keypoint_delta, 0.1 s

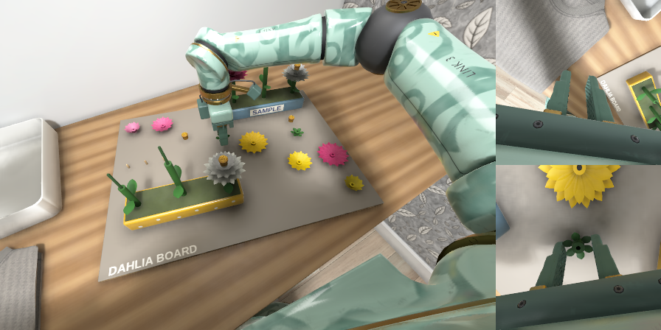R -68 399 388, 0 100 0, 26 0 -97, 34. L -415 196 18, 0 100 0, 48 0 88, 21. Base. Head -24 54. Camera 1226, 0 81 59, 100 0 0

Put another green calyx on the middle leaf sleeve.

R474468469501500496499500505 L500500500 B500500500 E501500
